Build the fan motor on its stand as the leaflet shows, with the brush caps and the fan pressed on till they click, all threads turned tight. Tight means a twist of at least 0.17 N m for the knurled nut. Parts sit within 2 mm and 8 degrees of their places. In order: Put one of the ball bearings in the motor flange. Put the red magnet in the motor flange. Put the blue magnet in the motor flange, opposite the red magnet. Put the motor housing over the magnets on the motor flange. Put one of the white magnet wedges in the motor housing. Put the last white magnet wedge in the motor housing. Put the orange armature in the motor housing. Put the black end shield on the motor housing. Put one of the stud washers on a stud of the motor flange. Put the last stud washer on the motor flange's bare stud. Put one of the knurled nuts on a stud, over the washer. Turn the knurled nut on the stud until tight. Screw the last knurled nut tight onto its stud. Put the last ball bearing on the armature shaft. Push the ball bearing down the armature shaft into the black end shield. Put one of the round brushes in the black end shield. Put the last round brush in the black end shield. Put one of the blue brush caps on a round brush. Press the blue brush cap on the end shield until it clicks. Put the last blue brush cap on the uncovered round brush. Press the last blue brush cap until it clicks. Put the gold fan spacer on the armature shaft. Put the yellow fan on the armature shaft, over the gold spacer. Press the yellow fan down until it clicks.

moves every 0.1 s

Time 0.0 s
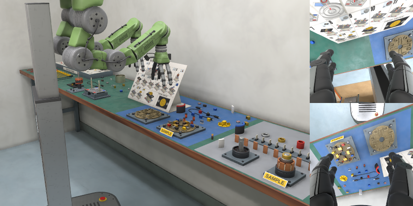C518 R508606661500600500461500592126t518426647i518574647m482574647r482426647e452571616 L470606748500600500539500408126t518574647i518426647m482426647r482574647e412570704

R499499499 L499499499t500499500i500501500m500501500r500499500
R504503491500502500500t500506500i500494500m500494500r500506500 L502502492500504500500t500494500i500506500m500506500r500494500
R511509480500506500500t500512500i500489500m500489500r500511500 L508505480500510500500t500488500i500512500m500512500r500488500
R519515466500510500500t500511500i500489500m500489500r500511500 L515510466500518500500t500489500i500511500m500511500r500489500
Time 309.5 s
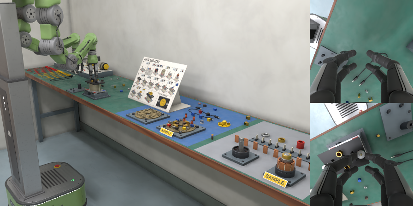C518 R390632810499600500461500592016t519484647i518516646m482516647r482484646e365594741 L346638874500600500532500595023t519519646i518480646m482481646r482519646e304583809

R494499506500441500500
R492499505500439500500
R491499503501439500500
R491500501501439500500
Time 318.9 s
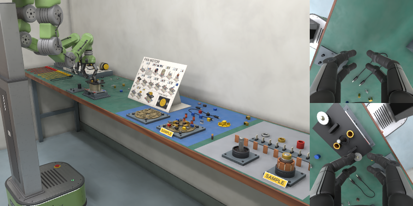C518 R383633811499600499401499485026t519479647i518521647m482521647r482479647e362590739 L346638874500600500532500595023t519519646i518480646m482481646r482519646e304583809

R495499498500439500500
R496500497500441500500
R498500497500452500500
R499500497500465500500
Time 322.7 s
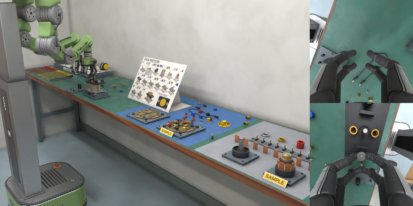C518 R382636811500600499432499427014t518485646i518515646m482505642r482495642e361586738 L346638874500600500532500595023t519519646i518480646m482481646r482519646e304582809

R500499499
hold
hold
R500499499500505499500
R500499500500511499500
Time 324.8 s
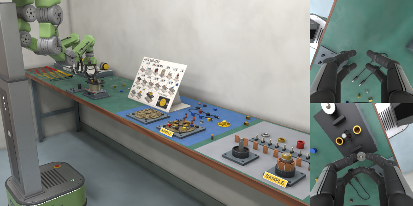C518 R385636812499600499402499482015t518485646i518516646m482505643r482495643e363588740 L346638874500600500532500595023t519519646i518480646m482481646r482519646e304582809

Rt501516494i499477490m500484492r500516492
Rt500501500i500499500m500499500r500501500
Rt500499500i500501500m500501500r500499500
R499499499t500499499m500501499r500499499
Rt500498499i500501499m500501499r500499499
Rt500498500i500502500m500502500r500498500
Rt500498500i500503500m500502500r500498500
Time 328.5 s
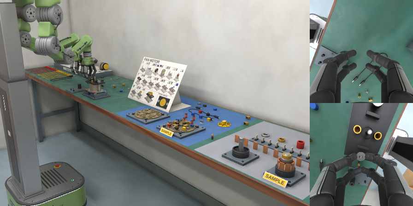C518 R382636810500600499445499417015t518484645i518515646m482505643r482495643e361586737 L346638873500600500532500595023t519519646i518480646m482481646r482519646e304582809

R501499501500513500500
R502499502500520500500
R502499502500525500500
R502499502501523500500
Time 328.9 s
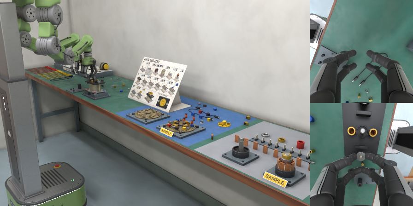C518 R382636811500600499425499434015t518484645i518515646m482505643r482495643e362586739 L346638873500600500532500595023t519519646i518480646m482481646r482519646e304582809

R502499501501517500500
R501499500500510500500
hold
hold
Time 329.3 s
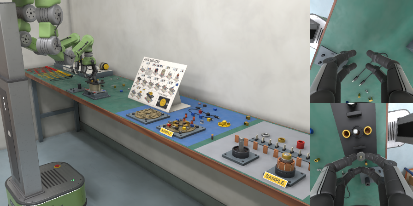C518 R383636811500600499415499447015t517484645i518515646m482505643r482495643e362587739 L346638873500600500532500595023t519519646i518480646m482481646r482519646e304582809

R500499500500507500500
R501499501500514500500
R502499501500517500500
R502499501500516500500
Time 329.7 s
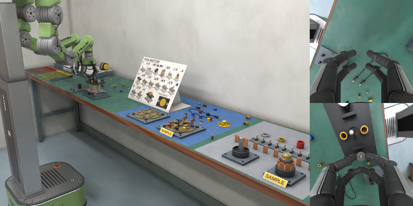C518 R384636812499600499408499460015t517484645i518515646m482505643r482495643e362588740 L346638873500600500532500595023t519519646i518480646m482481646r482519646e304582809

R501499500500510500500
hold
hold
R501499500501506500500i499459474
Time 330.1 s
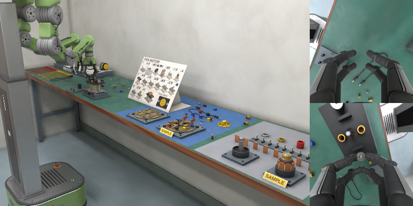C518 R384636812499600499405499467015t517484645i518515646m482505643r482495643e363588740 L346638873500600500532500595023t519519646i518480646m482481646r482519646e304582809

R501499500501511500500i499459474
R502499500500513499500i498459474
R502499500500512500500i498459474
R501499500500508500500i498459474
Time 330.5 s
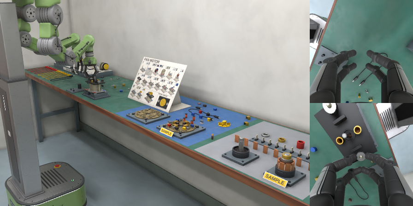C518 R385636812500600499402500480015t517484645i518515646m482505643r482495643e363589740 L346638873500600500532500595023t519519646i518480646m482481646r482519646e304582809

Ri498459474
Ri498459474
Ri498459474
Rt502521490i498467482m500476486r500524486
Rt501507497i499488496m500491496r500509496
Rt500499500i500500501m500501500r500499500
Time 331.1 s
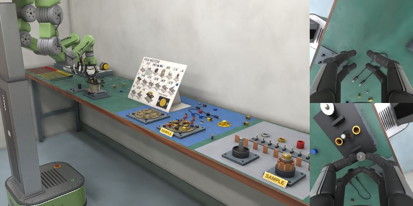C518 R385636812499600499401499484016t517483646i518515646m482505643r482495643e363589740 L346638873500600500532500595023t519519646i518480646m482481646r482519646e304582809

Rt500499500i500501500
Rt500499499i500501499m500501499r500499499
Rt500498500i500501499m500501500r500499500
Rm500501500r500499500
hold
Rt500501500
Rt500503500
hold
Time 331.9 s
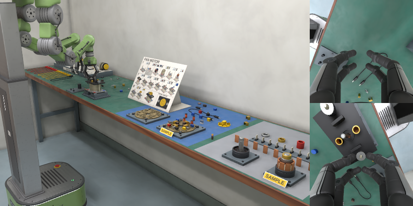C518 R385635812500600499401499485021t517481646i518519646m482508643r482492643e363589740 L346638874500600500532500595023t519519646i518480646m482481646r482519646e304582809

hold
hold
R499486499500503500500t500497500i500504500m500507501r500493501 L508496490500492500500
R501472496500507500500t501494500i500507500m500513502r500487502 L517493480500482500500
R513468483500510500500t502493500i500506500m500514502r500486502 L525492467500476500500
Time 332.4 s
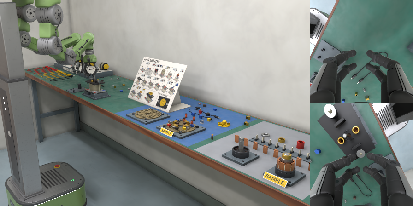C518 R385632812500600499401500488024t517480646i518521646m482511644r482489644e363586741 L348638871500600500524500597023t519519646i518480646m482481646r482519646e305581807

R527473468500513500500t501496500i500503500m500510502r500490502 L527491457500472500500
R537483457500515500500m500506501 L524490449500469500500
R542494451500517500500m500503501r500497501 L519490446500466500500e492494479
R544500449499518500500 L515490445499463500500e490500481
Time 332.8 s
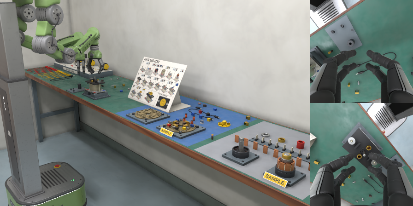C518 R399622796499600500401499511034t518475646i518525646m482524646r482476646e364584732 L359634851499600501476499597023t519519646i518480646m482481646r482519646e302578799

R544502449499520500500 L513490445499462500500e490502484
R544504450499521500500m500501500 L512491446499461500500e490501486
R544506450499521499500r500499500 L512491446499459500500e492502489
R544506449499521499500 L513490446499459499500e494501492
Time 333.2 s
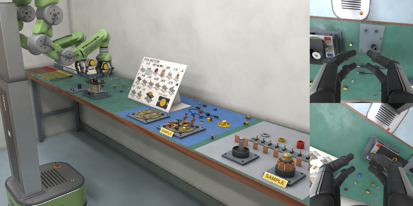C518 R418624776499600500408499539034t518475646i518525646m482525646r482476646e366585724 L365630828499600500428499569023t519519646i518480646m482481646r482519646e298579793

R544506449499522499500e508495491 L512490445499459500500e496501494
R544506449499522500500e511493493 L512492445499460500500e499499495
R544506449499521499500e516497495 L513494445499460500500e502500496
R542507447499519499500 L512497445499462500500e505500497
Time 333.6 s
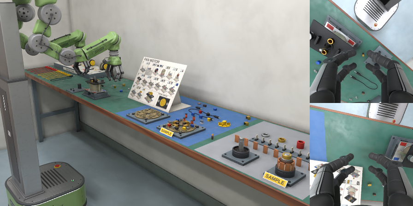C518 R436626755498600500424499565034t518475646i518525646m482525646r482475646e371583722 L371626805500600500402500517023t519519646i518480646m482481646r482519646e297579790

R539506445499518499500 L513497445499464500500e508498496
R533505442499516499500 L512498445499467499500e510497495
R526505442499514499500 L511498447499470499500e513497494
R518505452500511499500 L509499457499474500500e513498494
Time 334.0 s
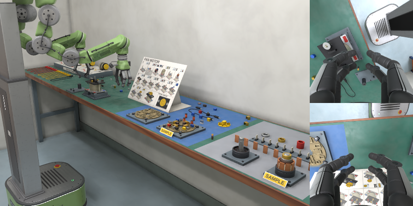C518 R451629732498600500442499581034t518475646i518525646m482525646r482475646e378584718 L377626783500600501405500470023t519519646i518480646m482481646r482519646e301578789

R512503465500509499500e505501495 L506499470499478500500e511502495
R505501482 L503499485499487499500
R501500494499502500500 L500499495499495499500
hold
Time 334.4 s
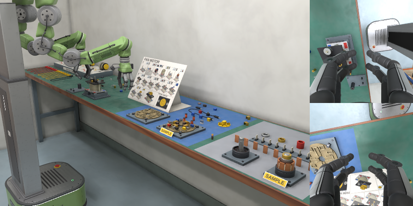C518 R454630722499600501448499586034t518475646i518525646m482525646r482475646e380584716 L379625774500600500413500450023t519519646i518480646m482481646r482519646e304578787

hold
hold
hold
R498499501
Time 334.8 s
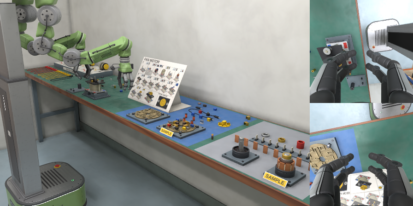C518 R454630723499600500449499586034t518475646i518525646m482525646r482475646e380584716 L379625774500600500413500450023t519519646i518480646m482481646r482519646e304578787

L498500501
hold
hold
hold
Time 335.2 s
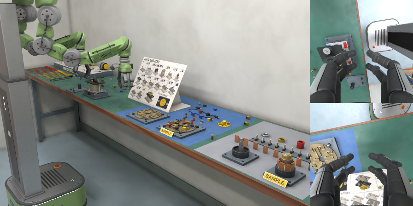C518 R454630723499600500449499586034t518475646i518525646m482525646r482475646e380584716 L379625775500600499413500450023t519519646i518480646m482481646r482519646e304578787

hold
B500499500
B500497500
B501493500
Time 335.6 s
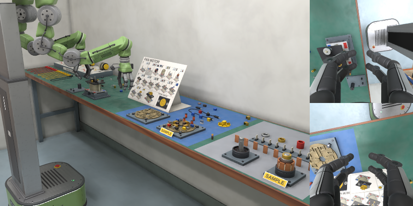C518 R455630722499600500449499586034t518475646i518525646m482525646r482475646e380584715 L379625774500600499413500450023t519519646i518480646m482481646r482519646e304578787

B502489500
B503484500
L501500499 B503481499
B503477499
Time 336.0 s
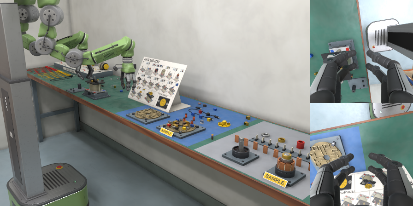C518 R460630718499600500449499586034t518475646i518525646m482525646r482475646e385584711 L384626770500600499413500451023t519519646i518480646m482481646r482519646e309578783

B503474500
B504470500
B505467500
B506463499
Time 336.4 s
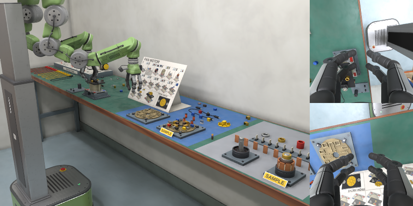C518 R468630710499600500449499586034t518475646i518525646m482525646r482475646e394584703 L392625762500600499413500451023t519519646i518480646m482481646r482519646e318578775

B506460499
B506457499
B507454500
B507451500
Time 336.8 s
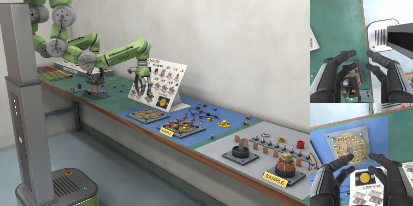C518 R483630696499600500449499586034t518475646i518525646m482525646r482475646e407584691 L408625748500600499413500451023t519519646i518480646m482481646r482519646e331578763

B507449499
B508446499
B509444499
B509441499
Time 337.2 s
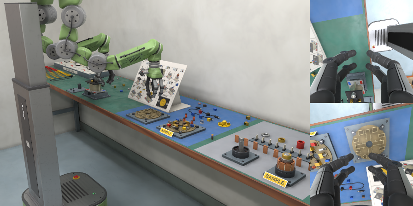C518 R501630680499600500449499586034t518475646i518525646m482525646r482475646e424584675 L425625732500600499413500451023t519519646i518480646m482481646r482519646e348578747

B508440499
B509437499
B509436499
B510435499
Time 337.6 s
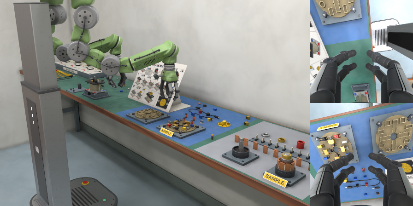C518 R520630661499600500449499586034t518475646i518525646m482525646r482475646e443584657 L445625714500600500413500451023t519519646i518480646m482481646r482519646e368578729

B510434499
B510433499
B510432499
B510432500
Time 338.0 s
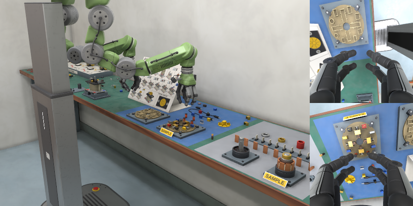C518 R542630642499600500450499586034t518475646i518525646m482525646r482475646e464584638 L467626694500600499413500451023t519519646i518480646m482481646r482519646e389578710

B510432499
R498499500 B510432499
B510432499
B510432499
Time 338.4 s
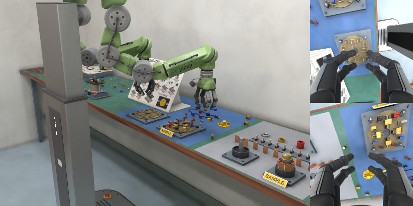C518 R560630624499600500450499586034t518475646i518525646m482525646r482475646e486584618 L485625677500600500412500452023t519519646i518480646m482481646r482519646e411578691

B509433499
B509434499
B510435499
B510436499
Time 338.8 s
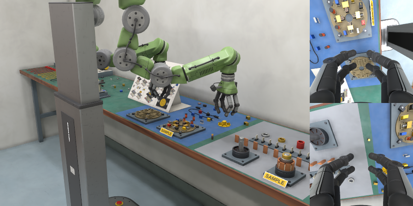C518 R583630602499600500450499587034t518475646i518525646m482525646r482475646e506584598 L509625655500600500412500452023t519519646i518480646m482481646r482519646e431578671

B509438499
B508440500
B509442499
B508444499
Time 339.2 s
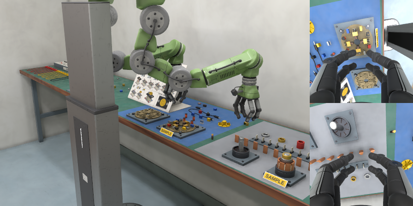C518 R602630584499600500450499587034t518475646i518525646m482525646r482475646e525584581 L527625638500600500412500452023t519519646i518480646m482481646r482519646e450578654

B508446499
B507449500
B507451500
B507454499
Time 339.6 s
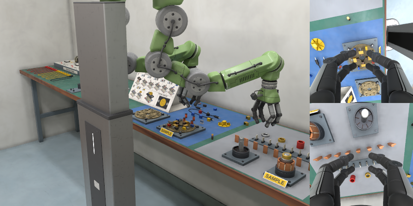C518 R616630571499600500450499587034t518475646i518525646m482525646r482475646e541584565 L541626624500600500412500452023t519519646i518480646m482481646r482519646e467578639

B507457499
B506460499
B505463500
B505467500
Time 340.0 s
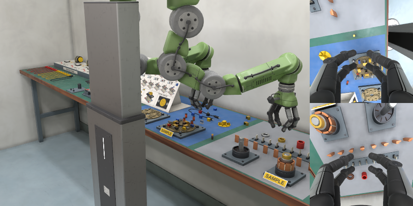C518 R630630558499600500450499587034t518475646i518525646m482525646r482475646e554584553 L555626611500600500412500452023t519519646i518480646m482481646r482519646e479578627

L498499500 B504471500
B504474499
B503477499
B503481500
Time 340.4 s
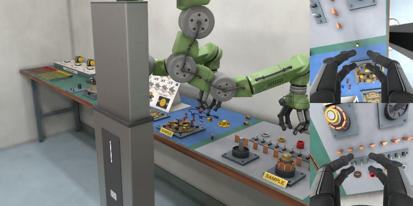C518 R637630550499600500451499587034t518475646i518525646m482525646r482475646e562584545 L563625604500600500412500453023t519519646i518480646m482481646r482519646e488578619

B502485500
B502489500
B501493500
hold
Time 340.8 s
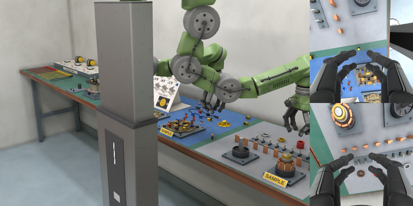C518 R641630547499600500451499587034t518475646i518525646m482525646r482475646e566584542 L566625601500600500412500453023t519519646i518480646m482481646r482519646e491578615

hold
hold
hold
hold
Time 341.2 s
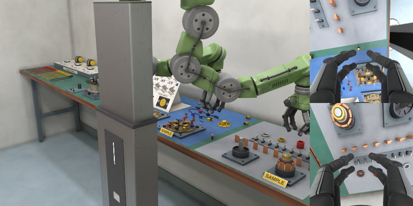C518 R640630547499600500451499587034t518475646i518525646m482525646r482475646e566584542 L566625601500600499412500453023t519519646i518480646m482481646r482519646e492578615

hold
L498511507500497500500
L495523515500494500500
L494535520500492500500
